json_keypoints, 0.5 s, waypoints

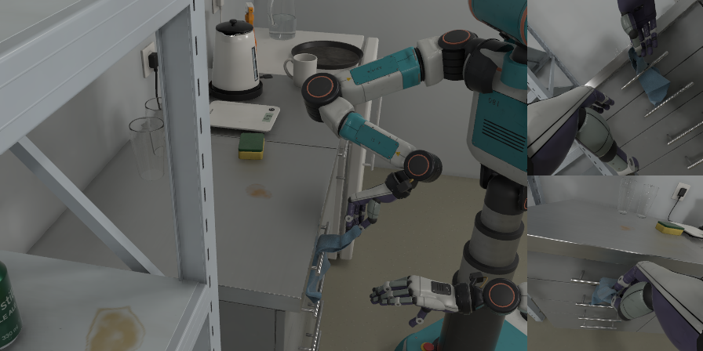R 416 -96 811, 39 20 -90, 45 -89 0, 0, tips 15 55 115, 23 64 123, 4 48 119, -13 51 120, -27 54 107. L 439 75 729, 43 -44 -79, -56 56 -61, 93, tips 15 10 122, 21 -103 119, 4 -105 123, -12 -105 119, -28 -102 98. Camera 1181 702 1635, -46 -72 -52, -85 53 1
{"right": {"points": [369.2, -119.5, 918.7, 411.4, -86.8, 810.8, 420.4, -104.6, 810.7], "thumb": [14.9, 54.9, 115.2], "index": [22.8, 63.9, 123.0], "middle": [3.9, 48.2, 119.2], "ring": [-12.9, 51.1, 119.8], "little": [-27.2, 53.6, 106.9]}, "left": {"points": [387.0, 127.7, 823.4, 407.1, 106.6, 694.0, 470.5, 43.8, 763.5], "thumb": [15.0, 10.0, 121.9], "index": [21.2, -103.4, 119.0], "middle": [4.1, -105.2, 123.1], "ring": [-12.5, -105.4, 119.5], "little": [-28.4, -101.5, 98.4]}}

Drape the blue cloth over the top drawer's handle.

{"right": {"points": [364.9, -115.4, 851.4, 407.1, -82.4, 743.6, 416.2, -100.2, 743.5], "thumb": [17.0, 59.2, 113.3], "index": [20.2, 46.7, 118.0], "middle": [4.0, 49.2, 119.7], "ring": [-12.9, 51.0, 119.8], "little": [-27.6, 54.0, 107.2]}, "left": {"points": [386.9, 129.0, 823.0, 407.1, 108.0, 693.5, 470.5, 45.2, 763.1], "thumb": [15.0, 9.7, 122.0], "middle": [4.1, -105.8, 122.7], "ring": [-12.6, -105.6, 119.4]}}
